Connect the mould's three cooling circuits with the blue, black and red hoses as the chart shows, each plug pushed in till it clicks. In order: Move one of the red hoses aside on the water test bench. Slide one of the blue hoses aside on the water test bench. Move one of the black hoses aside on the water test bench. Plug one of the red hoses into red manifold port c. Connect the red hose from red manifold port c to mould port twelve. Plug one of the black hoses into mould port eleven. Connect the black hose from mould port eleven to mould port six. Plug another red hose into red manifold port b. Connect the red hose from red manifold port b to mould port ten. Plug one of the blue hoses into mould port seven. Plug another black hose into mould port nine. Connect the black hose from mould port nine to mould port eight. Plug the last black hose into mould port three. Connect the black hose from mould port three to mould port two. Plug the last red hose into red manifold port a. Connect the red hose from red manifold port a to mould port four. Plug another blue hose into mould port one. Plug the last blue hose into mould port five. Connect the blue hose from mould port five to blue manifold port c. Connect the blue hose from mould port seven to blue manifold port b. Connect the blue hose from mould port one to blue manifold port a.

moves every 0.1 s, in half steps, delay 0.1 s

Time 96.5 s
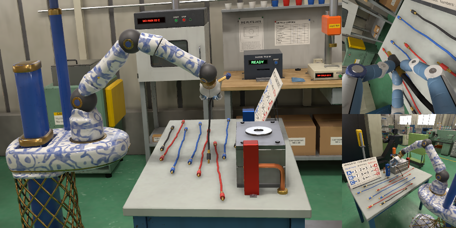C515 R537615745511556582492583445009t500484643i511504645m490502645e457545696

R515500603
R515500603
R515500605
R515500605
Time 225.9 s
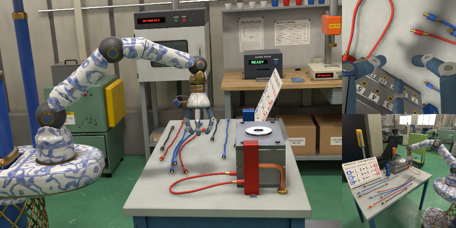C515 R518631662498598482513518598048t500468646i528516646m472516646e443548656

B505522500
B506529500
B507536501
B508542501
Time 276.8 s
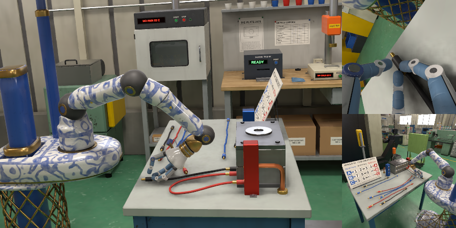C515 R472669649421561502561580498022t500475645i514508645m486508645e462577642

Rt500495501i510506501m490506501
hold
Ri503502501m497502501
Ri503503501m497503501
R500500500
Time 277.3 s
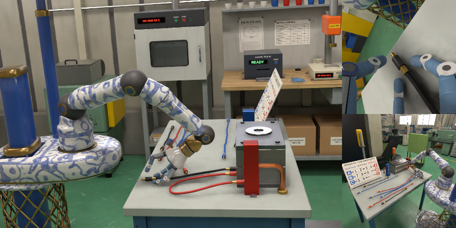C515 R472669649421561502561580498046t500468647i527515646m473515647e461577642

hold
Ri503503501
R500496500m498504501
R500478500i503504501
R499464499500500494500i501502500m498502500
R497468497499500484500i499499500m500499500
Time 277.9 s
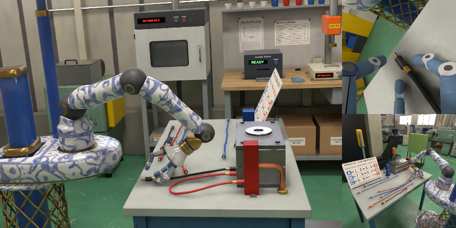C515 R472665649422562502562578498051t500468647i530518647m471518647e460573642

R496480496500500476500i498498499m501498499
R497488494500500470500
R497490494500500467500
R496492493500500467500
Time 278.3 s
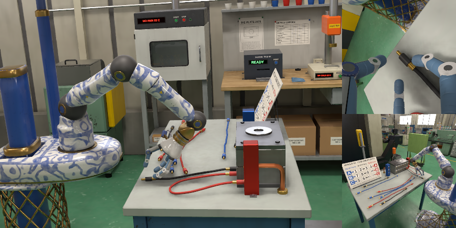C515 R472662648436577501577564498048t500468647i528516646m472516646e451560640

R496494493500500467500
R495494494500500465500e442448493
R495492494500500465500
R495494494500500467500
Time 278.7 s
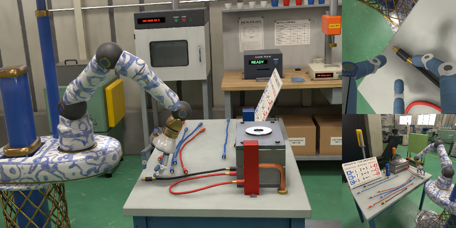C515 R472661646458591501591542498048t500468647i528516646m472516646e439548640

R496496496501500469500
R497494494501500472500
R497494494500500476500
R497498497499500484500
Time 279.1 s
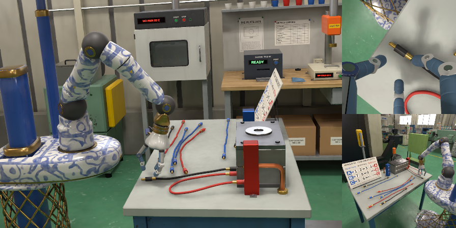C515 R472660645478598500598522498048t500468647i528516646m472516646e429540642

R499498499500500492500
R500498500500500494500
R500500500
R500500500
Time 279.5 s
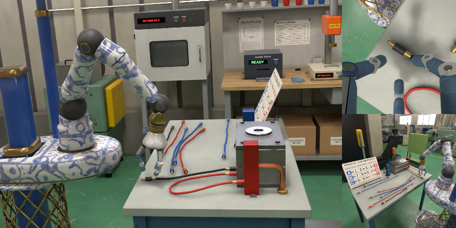C515 R471660645483599500599517498048t500468647i528516646m472516646e427539642

hold
R499502501
R497512511
R496524517501502501500
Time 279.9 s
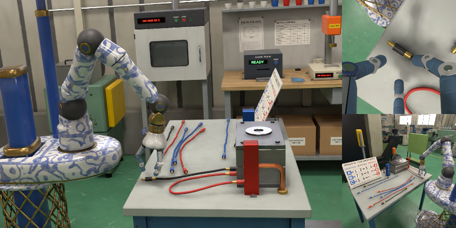C515 R471661646483599500599517498048t500468647i528516646m472516646e428539642

R496530517
R495530513
R498524507
R500514503
